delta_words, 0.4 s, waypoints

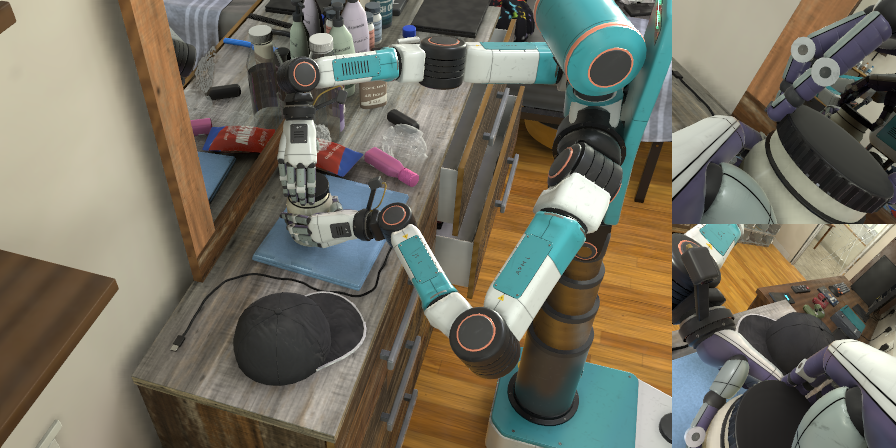R -98 948 1126, 0 100 0, -4 0 -100, 80, tips 14 0 123, 22 95 122, 4 95 123, -13 90 119, -28 91 104. L -109 1018 1129, -50 29 82, 85 0 52, 90, tips 15 8 122, 21 -101 120, 4 -93 123, -12 -95 120, -28 -93 103. Camera 1995, -3 69 73, 100 5 0

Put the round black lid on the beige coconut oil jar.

R down 5 close 15t501545492i499477502m501483499r500496500l500501500 L right 0 tipaway 0 close 15t498463499i500520504m500517499r501508501l500500500
